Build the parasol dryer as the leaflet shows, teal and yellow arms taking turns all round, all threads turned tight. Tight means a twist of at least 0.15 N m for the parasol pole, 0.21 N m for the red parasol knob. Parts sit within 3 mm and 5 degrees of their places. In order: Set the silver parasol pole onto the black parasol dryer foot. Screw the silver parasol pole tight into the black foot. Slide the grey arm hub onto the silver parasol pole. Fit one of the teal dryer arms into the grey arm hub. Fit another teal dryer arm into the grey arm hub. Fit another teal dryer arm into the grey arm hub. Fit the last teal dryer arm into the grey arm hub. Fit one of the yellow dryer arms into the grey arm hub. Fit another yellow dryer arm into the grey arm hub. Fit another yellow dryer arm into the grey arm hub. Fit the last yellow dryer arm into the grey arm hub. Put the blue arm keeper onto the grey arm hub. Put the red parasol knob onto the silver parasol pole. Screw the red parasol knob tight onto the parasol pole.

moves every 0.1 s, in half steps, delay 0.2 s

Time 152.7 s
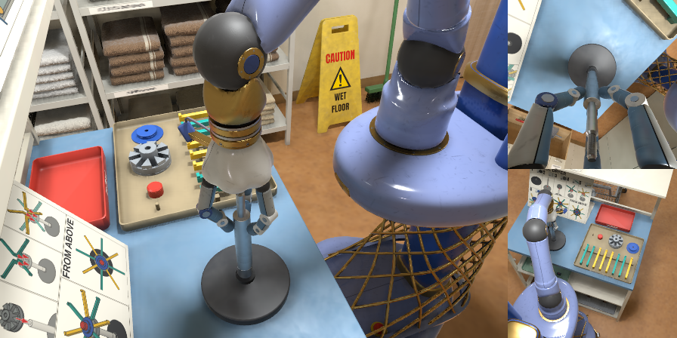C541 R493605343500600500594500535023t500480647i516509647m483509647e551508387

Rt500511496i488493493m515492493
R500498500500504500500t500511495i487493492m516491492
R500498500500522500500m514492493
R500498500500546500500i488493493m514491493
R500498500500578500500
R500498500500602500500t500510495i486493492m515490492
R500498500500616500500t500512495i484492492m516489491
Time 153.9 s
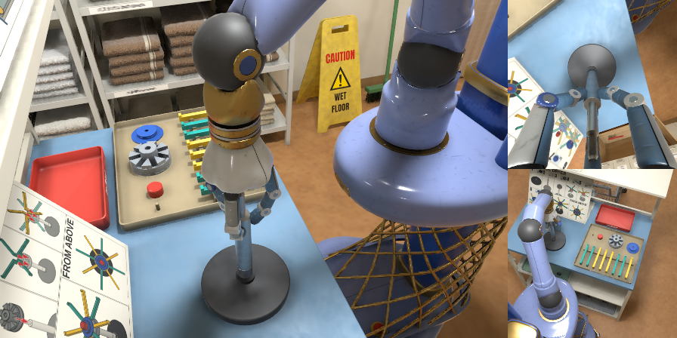C541 R492605342500600500568500427019t500482646i515508646m485509646e554509383

R498498501500618500500
R498498501502618499500
R498498501502618499500
R498498501500618500500e516510476
R499498503500618500500
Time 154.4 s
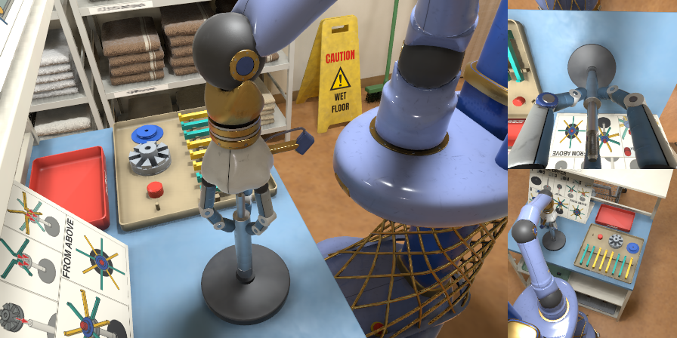C541 R492605342500600499468500405019t500482646i515508646m485509646e558510378

R499498503502616499500
R499498503502616499500
R499498503500618500500e519514470
R499498503500618500500
R499498503500618500500
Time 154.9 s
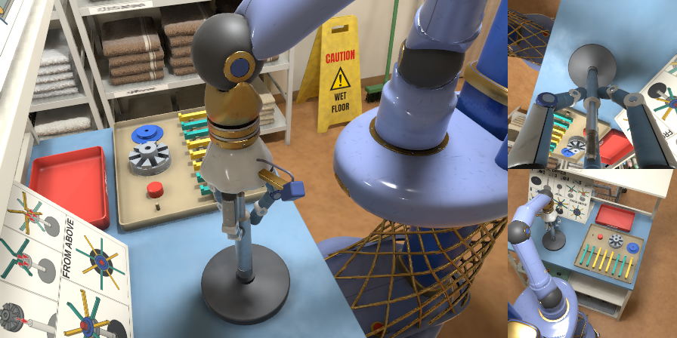C541 R492605342500600500402500482019t500482646i515508646m485509646e562513372

R499500503500618500500e520522467
R499498503500616500500
R498498501502616499500i481493489m517487489
R498498501502614499500
R498498501501592502500e517526469
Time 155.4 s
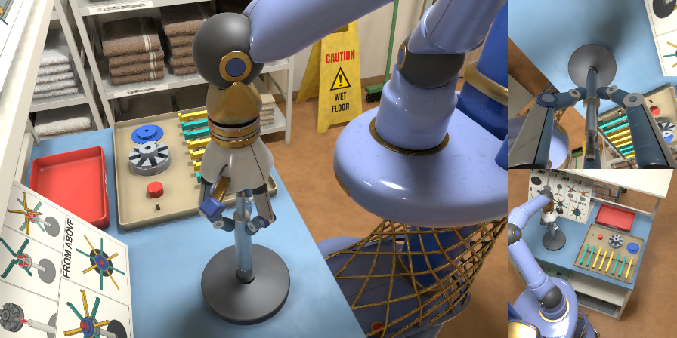C541 R492605343500600499438501578019t500481646i515507646m485508646e567518364

R501498502501564502500
R501498502500534500500
R498498501500512500500t500513494i486493492m516490491
Rt500511495i489495494m513492493
Ri488494493m514491492
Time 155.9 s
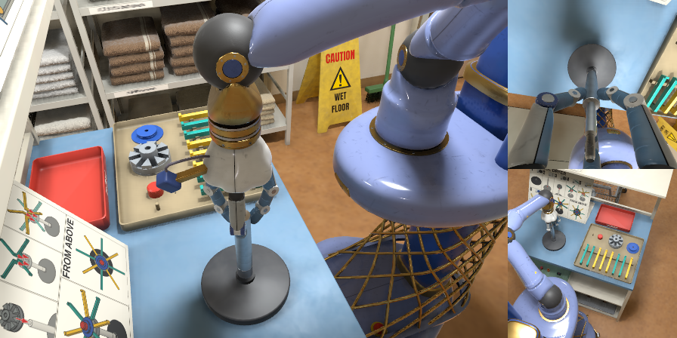C541 R492605343500600499505501600019t500481646i514508646m484507646e570523357

Rt500509496i490495495m512492494
R500498500500498500500t500503499i497498498m504497498
R500498500500494500500t500499500i501500500m499500500
R498498501500482500500t500499500i501501500m499500500
R501500502500464500500t500498500i501501500m499501500
R501500502500430500500t500498500i502501500m499501500
